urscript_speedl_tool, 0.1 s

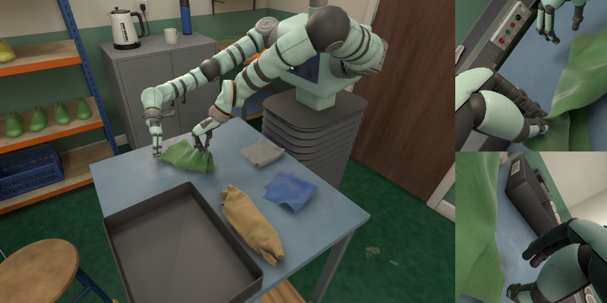R -253 537 710, -10 92 -38, 32 -34 -89, 32, tips 12 17 105, 17 61 105, 4 62 105. L -83 485 659, 0 100 0, 93 0 37, 0, tips 13 -31 105, 18 -41 105, 5 -40 105. Base. Camera 576, -1 60 80, 100 1 0

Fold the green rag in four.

speedl(in_tool([0.013, 0.004, -0.005, 0.31, -0.15, -0.50]), a=5) # right
rq_move(153) # right
set_thumb([0.000, 0.000, 0.000]) # right
set_index([0.000, 0.000, 0.000]) # right
set_middle([0.000, 0.000, 0.000]) # right
speedl(in_tool([0.000, 0.000, 0.000, 0.00, 0.00, 0.00]), a=5) # left
rq_move(255) # left
set_thumb([0.000, 0.000, 0.000]) # left
set_index([0.000, 0.000, 0.000]) # left
set_middle([0.000, 0.000, 0.000]) # left
set_base([0.000, 0.000, 0.00])
